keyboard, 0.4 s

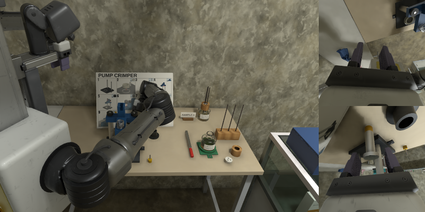R -65 676 944, -22 87 -44, 90 0 -44, 60. L -387 364 877, 0 100 0, 90 0 -44, 42. Base. Camera 763, 3 52 85, 100 -6 0

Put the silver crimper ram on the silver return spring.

R> f4
